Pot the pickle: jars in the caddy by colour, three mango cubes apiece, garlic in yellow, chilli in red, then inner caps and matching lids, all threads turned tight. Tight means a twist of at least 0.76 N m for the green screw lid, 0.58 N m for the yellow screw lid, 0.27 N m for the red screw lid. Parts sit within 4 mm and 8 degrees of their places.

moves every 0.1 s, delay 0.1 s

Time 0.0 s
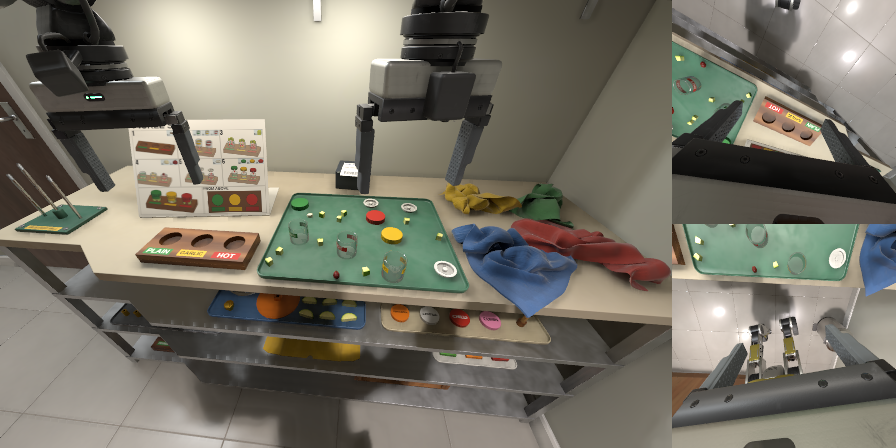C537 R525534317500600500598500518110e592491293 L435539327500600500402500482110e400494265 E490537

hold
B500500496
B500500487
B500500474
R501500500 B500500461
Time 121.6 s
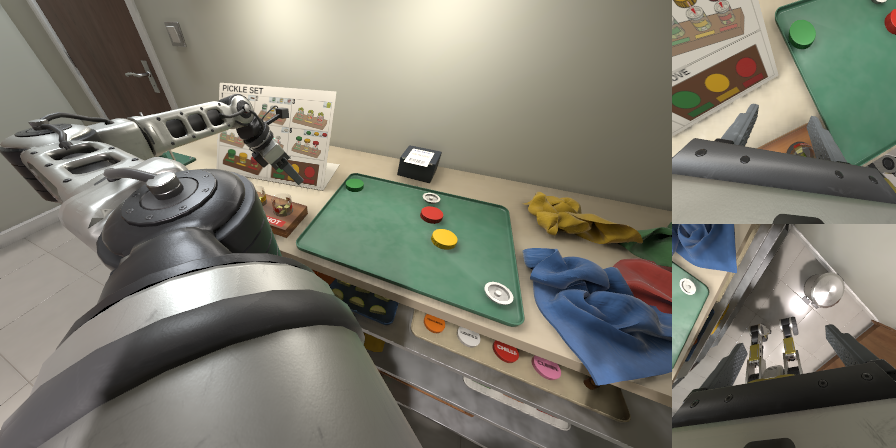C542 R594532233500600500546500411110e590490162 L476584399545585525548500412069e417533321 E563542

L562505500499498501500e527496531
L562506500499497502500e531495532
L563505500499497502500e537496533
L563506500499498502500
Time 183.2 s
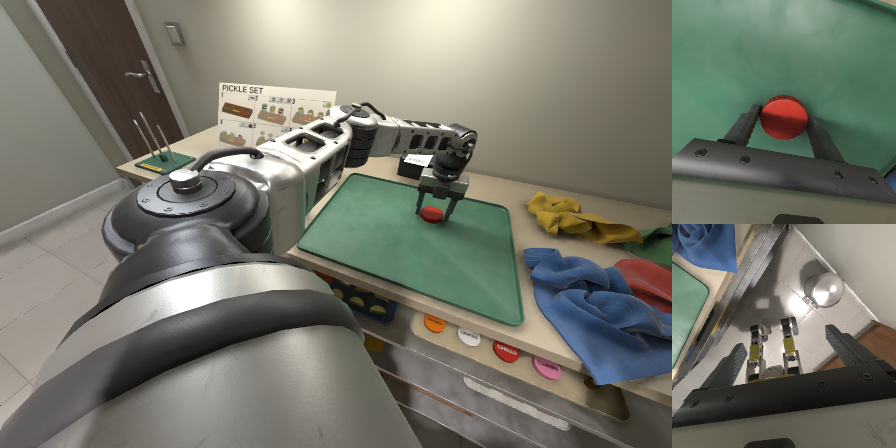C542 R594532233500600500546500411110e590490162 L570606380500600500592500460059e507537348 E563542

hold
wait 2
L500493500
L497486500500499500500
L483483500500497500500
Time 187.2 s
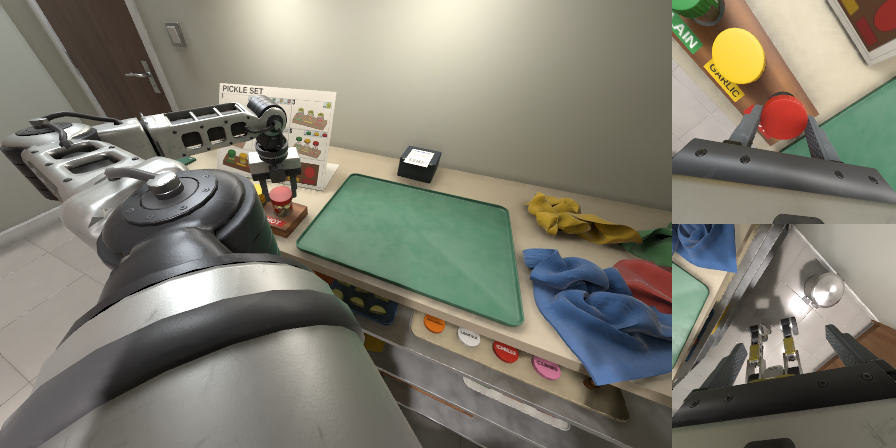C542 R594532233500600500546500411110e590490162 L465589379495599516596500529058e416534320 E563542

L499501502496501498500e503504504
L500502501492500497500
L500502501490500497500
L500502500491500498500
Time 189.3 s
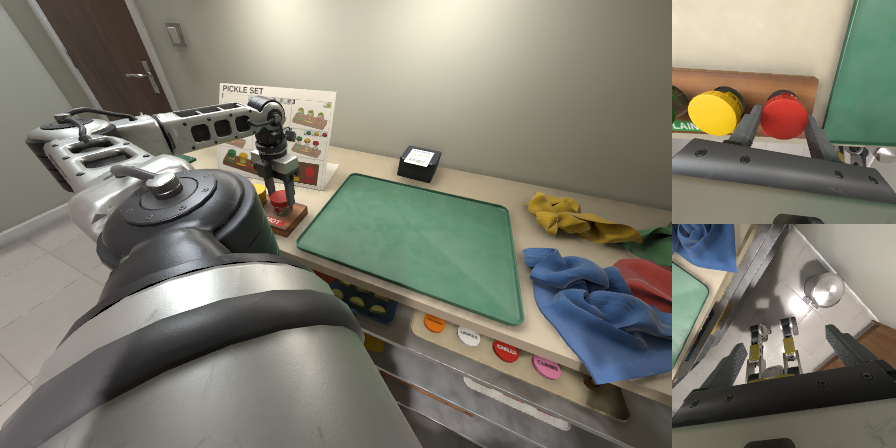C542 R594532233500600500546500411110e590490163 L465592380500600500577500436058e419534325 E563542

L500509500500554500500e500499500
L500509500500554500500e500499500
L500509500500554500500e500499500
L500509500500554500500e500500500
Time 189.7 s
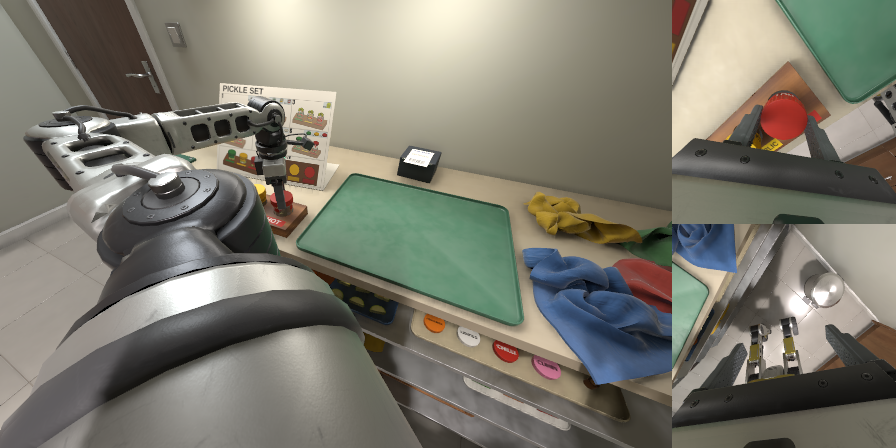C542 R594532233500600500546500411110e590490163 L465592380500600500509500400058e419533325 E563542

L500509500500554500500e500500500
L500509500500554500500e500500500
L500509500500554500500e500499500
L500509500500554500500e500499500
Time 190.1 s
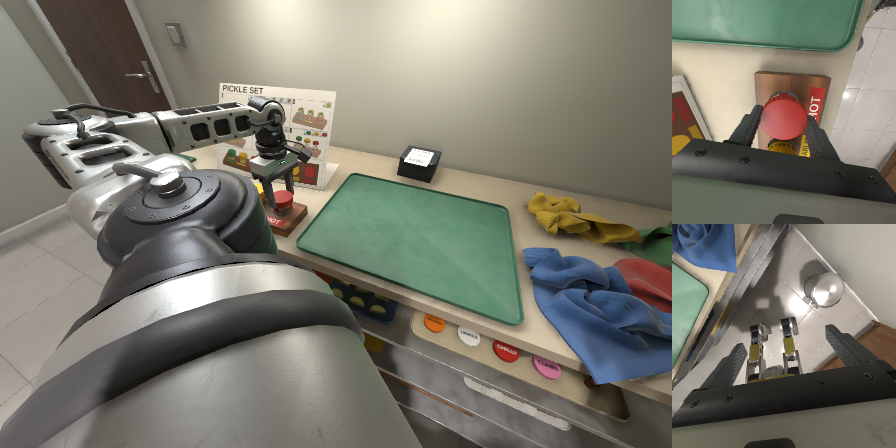C542 R594532233500600500546500411110e590490163 L465592380500600500436500423058e419533325 E563542

L500509500500554500500e500500500
L500509500499555500500e500500500
L500509500499555500500e500500500
L500509500500554500500e500500500
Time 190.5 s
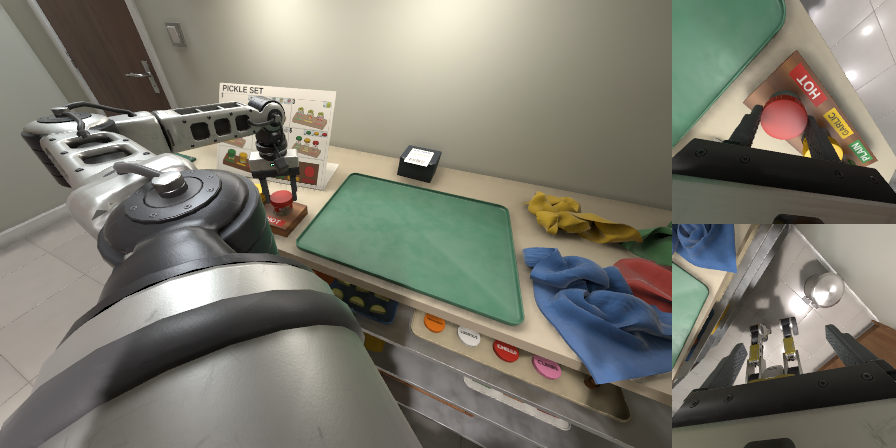C542 R594532233500600500546500411110e590490163 L465592380500600500400500492058e419532325 E563542

L500509500500550500500e500501500
L499509500499532500500
hold
L500509500500503500500
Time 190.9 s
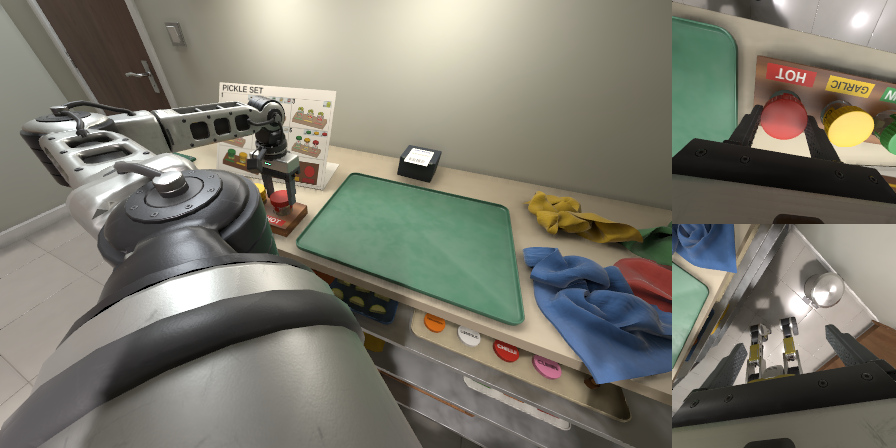C542 R594532233500600500546500411110e590490163 L465592380500600500411500547058e419532325 E563542

hold
hold
L500504500
L500500500499500500511
hold
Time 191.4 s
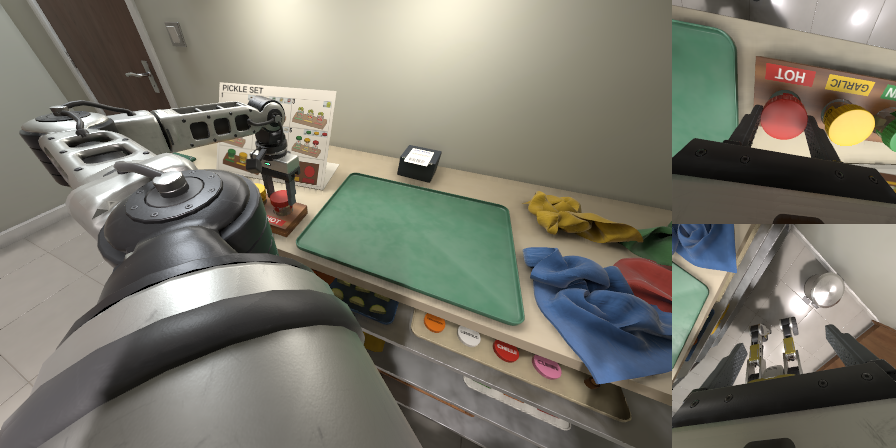C542 R594531233500600500546500411110e590490163 L465592380500600500412500548058e419532325 E563542

L500500499
hold
L500500500500496500500
L500500500500479500500
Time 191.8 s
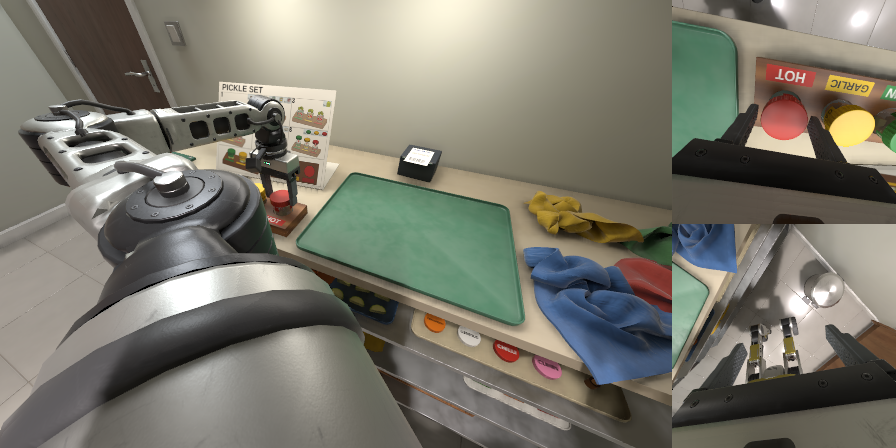C542 R594531233500600500546500411110e590490163 L465591379500600500412500548069e419531324 E563542

L500500500500460500500e500501499
L500500500500450500500
L500501501501448500500e500502500
L500501500500448500500
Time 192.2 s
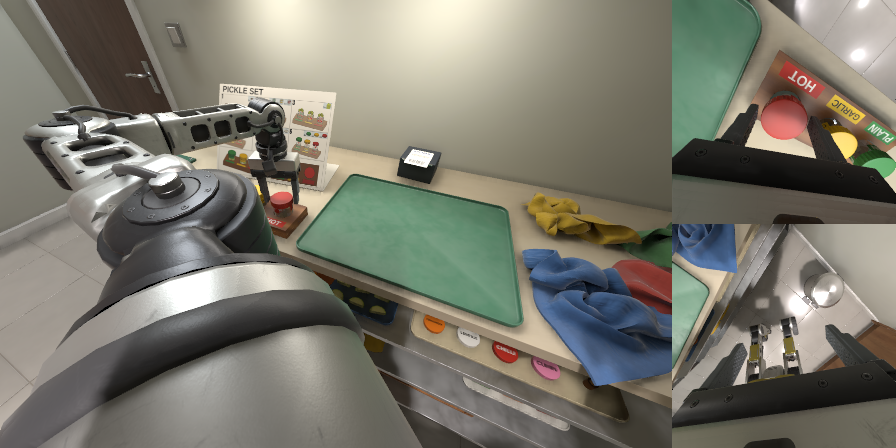C542 R594533233500600500546500411110e591490162 L465593379500600500400500500069e419533324 E563542

L500500500500449500500e500501500
L500500500500449500500
L500501500500448500500e501502501
L500500500500448500500
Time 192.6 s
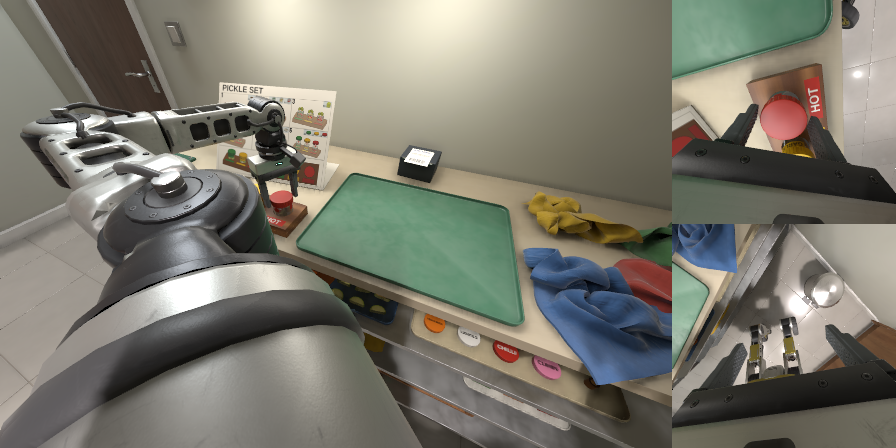C542 R594532233500600500546500411110e590490162 L465592379500600500427500431069e419532324 E563542

L500500500500448500500e500502500
L500501500500448500500
L500501500500448500500e499503498
L500500500500449500500
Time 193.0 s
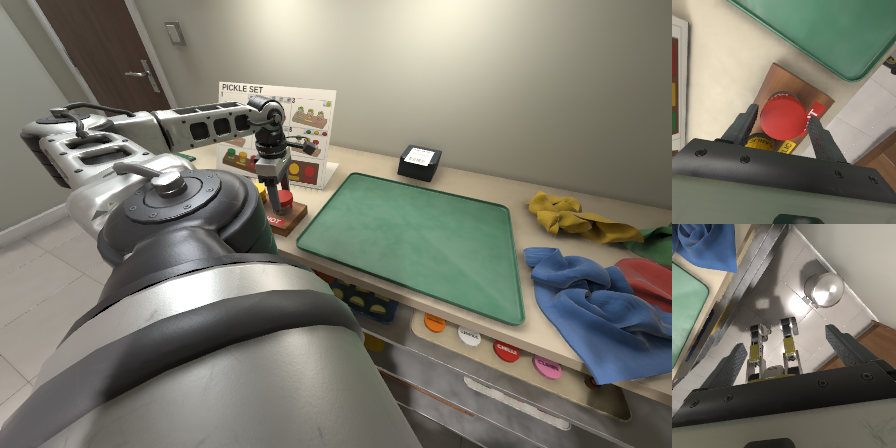C542 R594531233500600500546500411110e590490163 L465592379500600500496500400069e419532324 E563542

L500501500500449500500e500501500
L500501500500448500500
L500500500500448500500e501503501
L500500500500448500500
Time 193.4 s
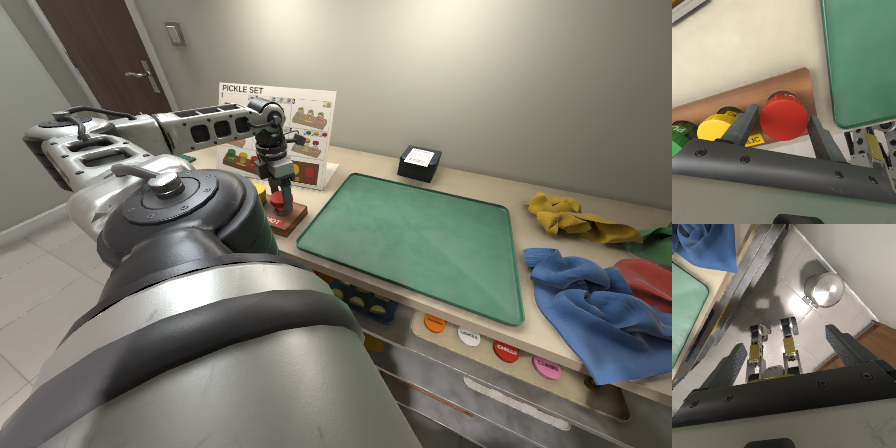C542 R594532233500600500546500411110e590490162 L465592379500600500566500425069e419533324 E563542

L500501500500452500471e501502501
L500500500500470500500
L500500500500488500500
hold
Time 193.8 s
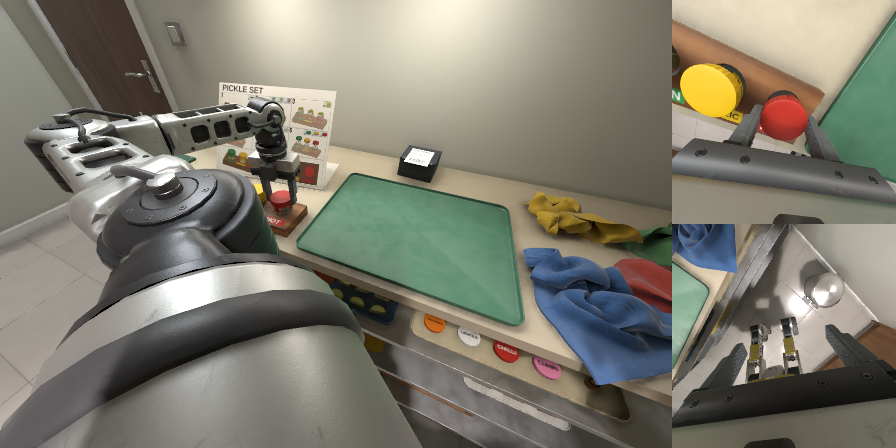C542 R594532233500600500546500411110e590490163 L465592379500600500598500479058e419534324 E563542

L500501500
L500504500
L500507500500504500500
L500508500500521500500
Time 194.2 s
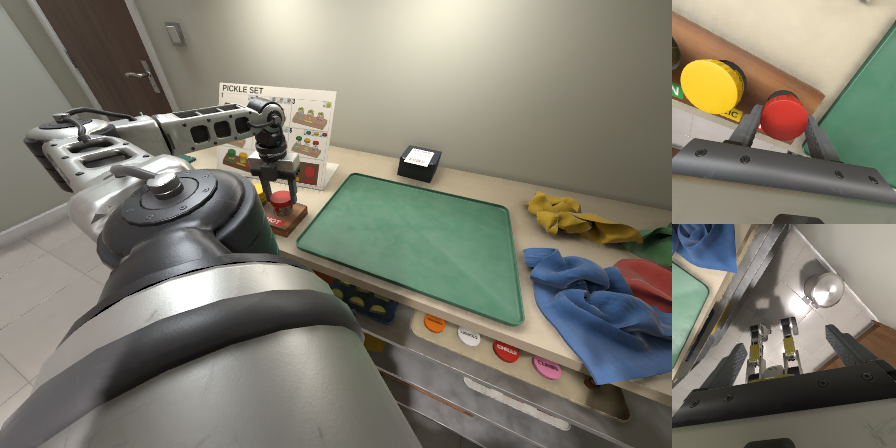C542 R594532233500600500546500411110e590490163 L465593379500600500598500481058e419534324 E563542

L500508500500539500500e501501501
L500508500500548500500e501502501
L500508500500549500500e500501500
L500508500500550500500
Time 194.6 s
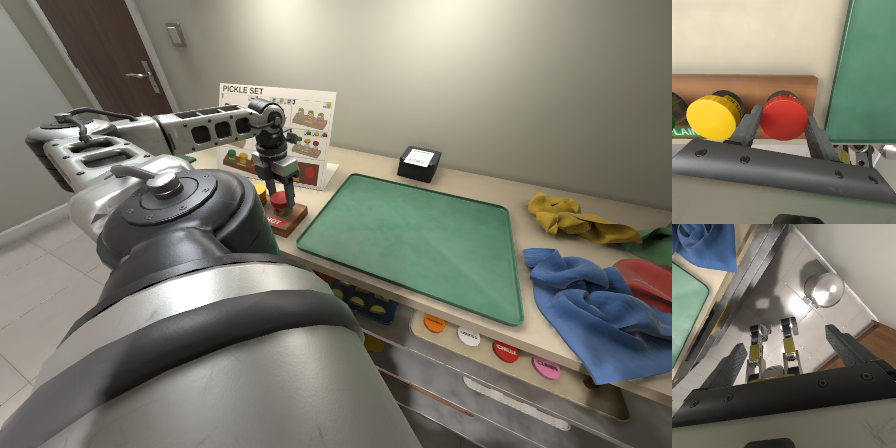C542 R594532233500600500546500411110e590490163 L465593380500600500574500433058e419534325 E563542

L500508500500550500500e500499500
L500508500500550500500e500500500
L500508500500550500500e500500500
L500509500500550500500
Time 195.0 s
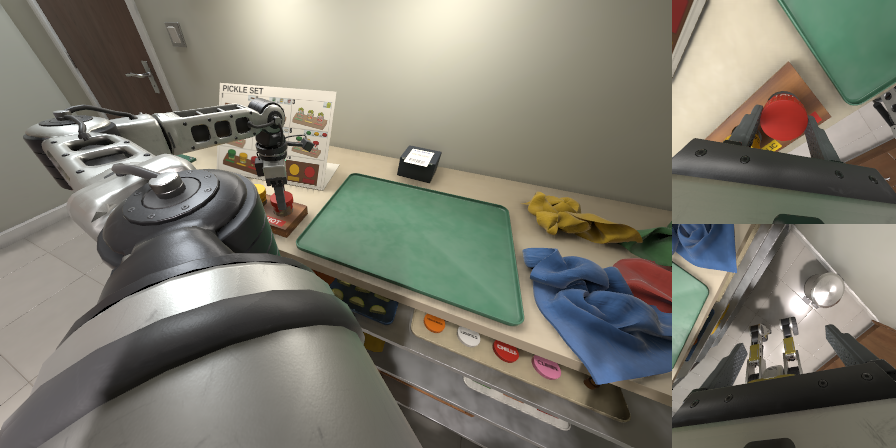C542 R594532233500600500546500411110e590490163 L465593380500600500511500401058e419533325 E563542

L499510500500550500500e500500500
L498511500500550500500e499503498
L497511499500550500500e498502497
L496512499500550500500e497499496
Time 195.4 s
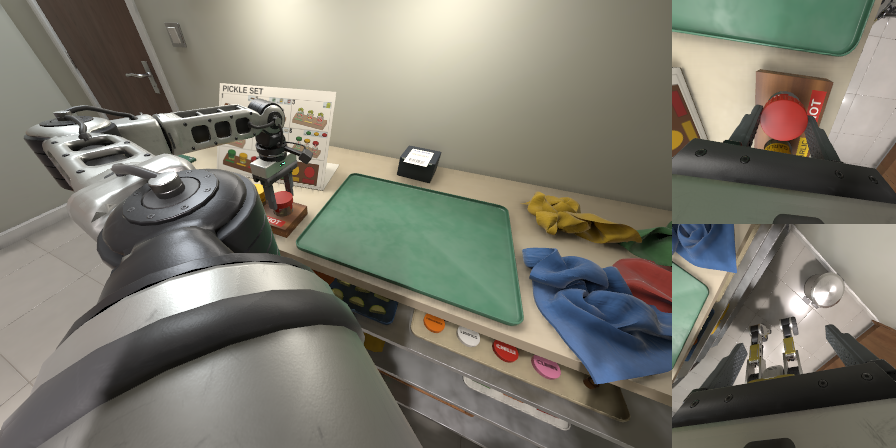C542 R594532233500600500546500411110e590491163 L465594380500600500442500418058e419534325 E563542

L494513499500548500500e497500496
L494513499499537500500e498499498
L495513499499526501500e499499499
L495513499499521501500e500501500
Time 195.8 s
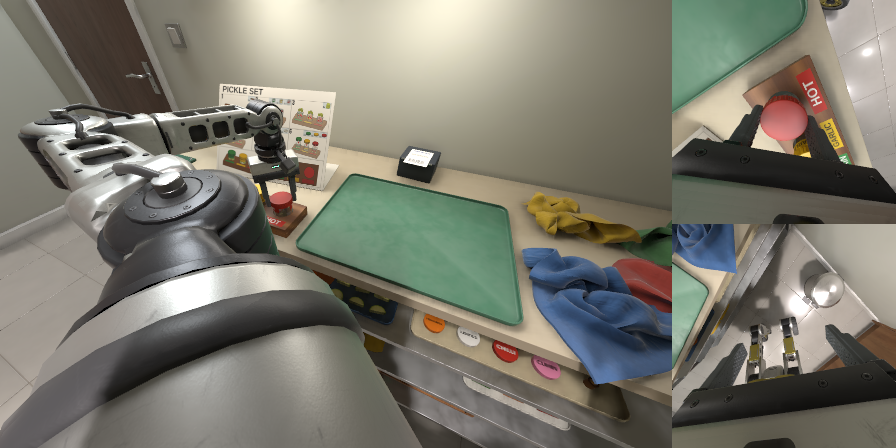C542 R594532233500600500546500411110e590490163 L465593380501600500406501465058e418532324 E563542

L495513499500521501500e498501497
L495513499500521501500
L495513499499520501500
L495513499499513501500
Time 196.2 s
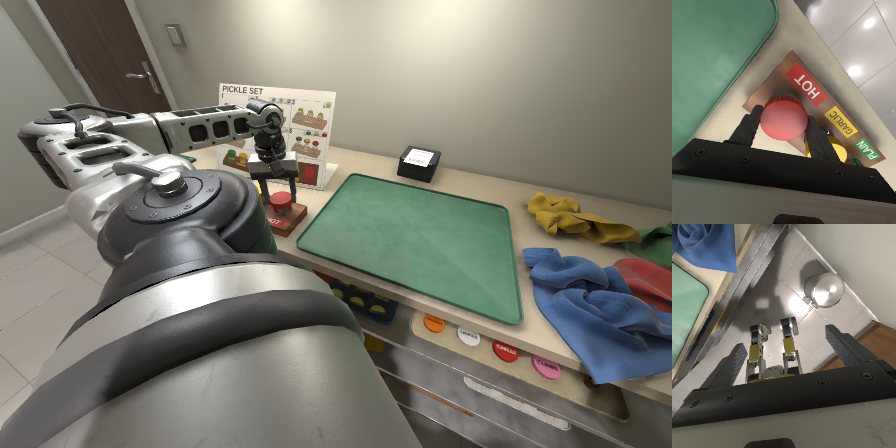C542 R594532233500600500546500411110e590490163 L465593380501600500400501492058e418532324 E563542

hold
hold
hold
L498510500499501501500
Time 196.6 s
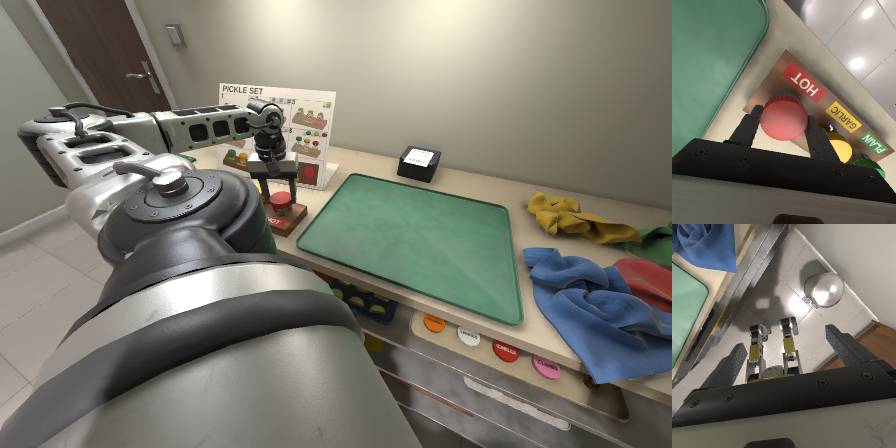C542 R594532233500600500546500411110e590490163 L465593380501600500400501498058e418532325 E563542

L500506501499499500500
L501503501
L501500500500499500514
L500499500
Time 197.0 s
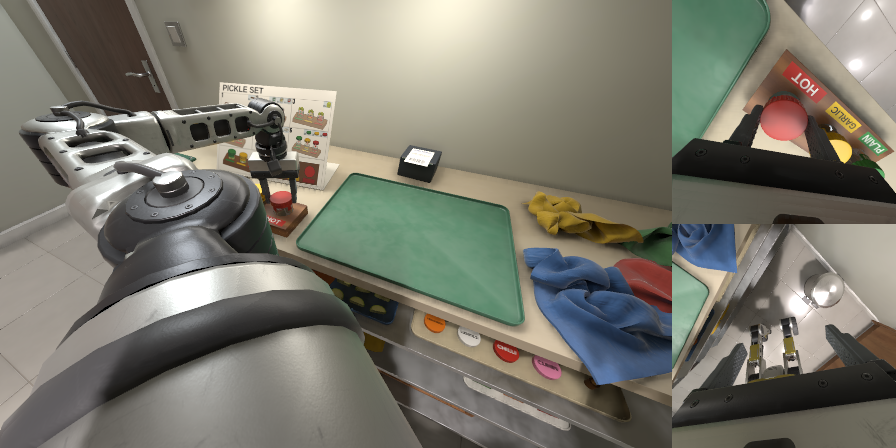C542 R594532233500600500546500411110e590490163 L465593379500600500400500497059e419532324 E563542

hold
L500500500
L500499500
L500493500
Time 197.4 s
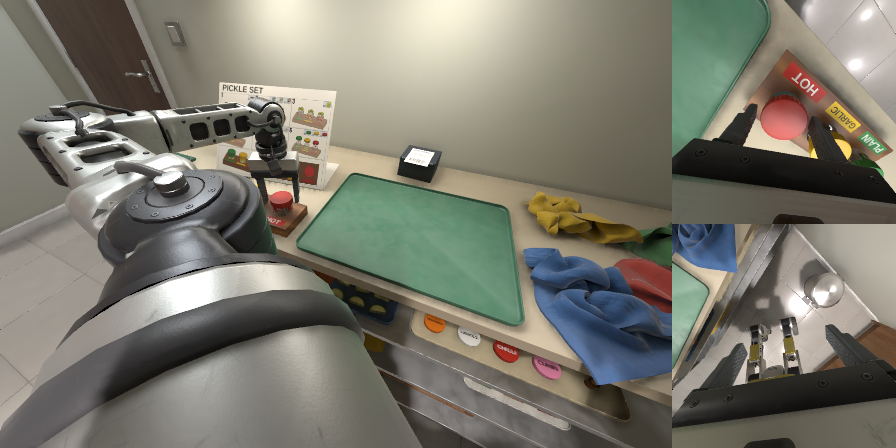C542 R594532233500600500546500411110e590490163 L465593379500600500400500497072e419532324 E563542

L500486499
L501484495500495500500
L502485490500488500500e496504494
L502484483500479500500
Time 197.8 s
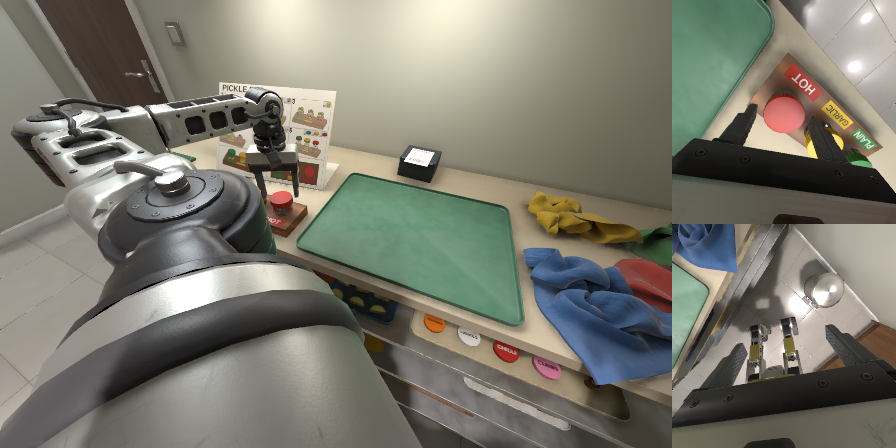C542 R594532233500600500546500411110e590490163 L465587378500600500400500492072e418531324 E563542

L503482478500472500500
L503480476499468500500
L503479477499467500500
R500500500 L503480477500467500500
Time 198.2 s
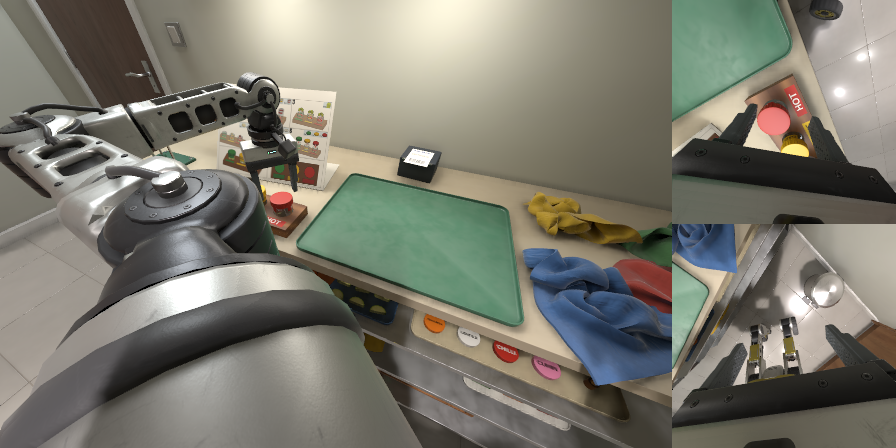C542 R594532233500600500546500411110e590490163 L467579369500600500412500452072e415532319 E563542

Re499500500 L503480478500470500500e494490490
L503484482499477500500e496491493
L502489488499485500500e498489495
L501495495500493500500
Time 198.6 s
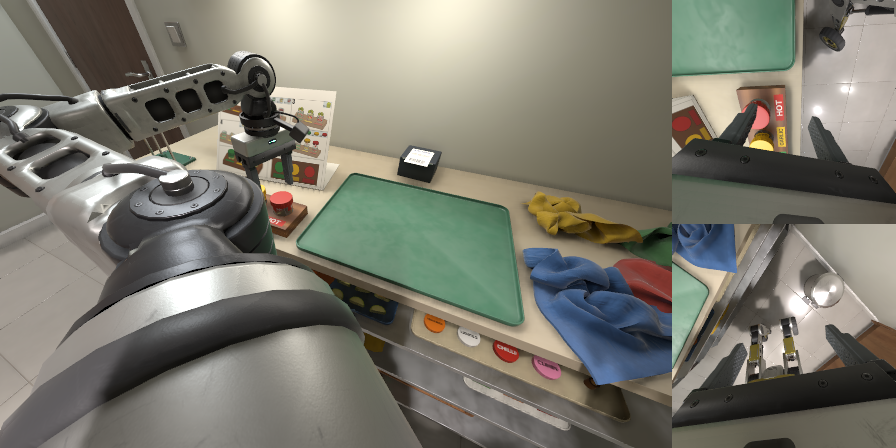C542 R594532233500600500546500411110e590490163 L468571360500600500437500422072e413528315 E563542

L500499498500498500500
L500500500
hold
hold
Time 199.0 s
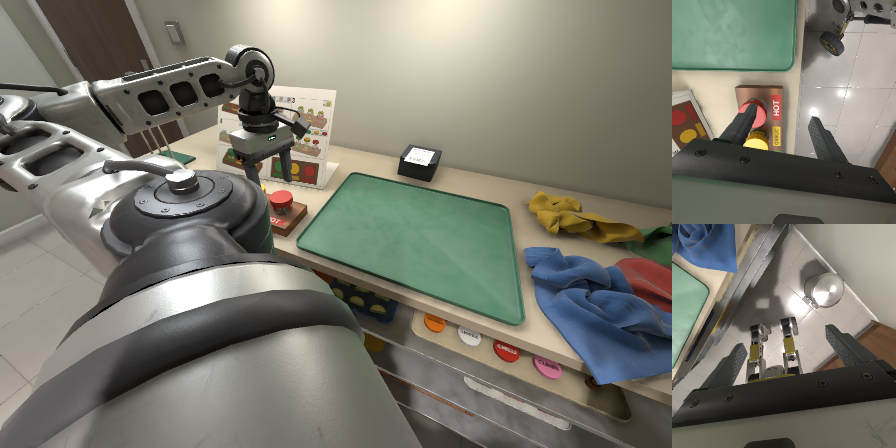C542 R594531233500600500546500411110e590490162 L468569359500600500440500420072e413526314 E563542

hold
hold
hold
hold
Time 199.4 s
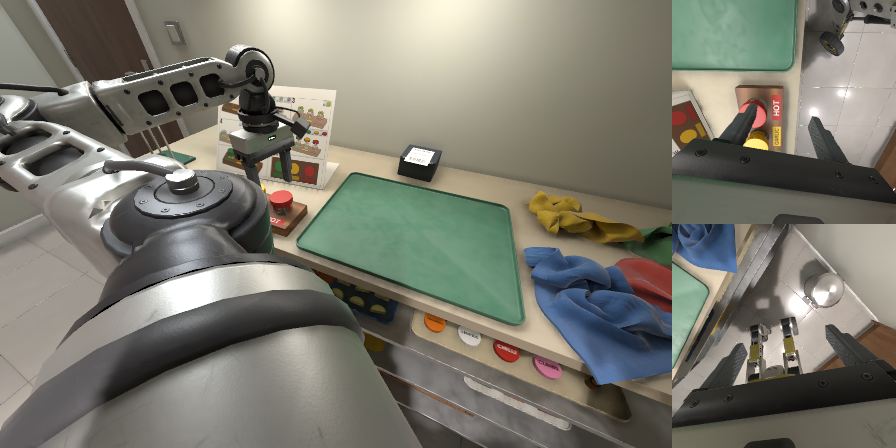C542 R594531233500600500546500411110e590490163 L468570359500600500440500420072e413526314 E563542

hold
hold
hold
hold
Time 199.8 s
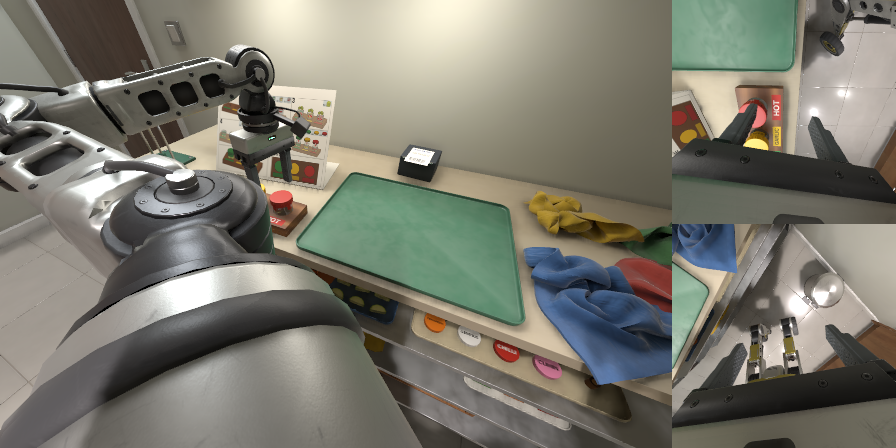C542 R594531233500600500546500411110e590490163 L468570359500600500440500420072e413526314 E563542

done
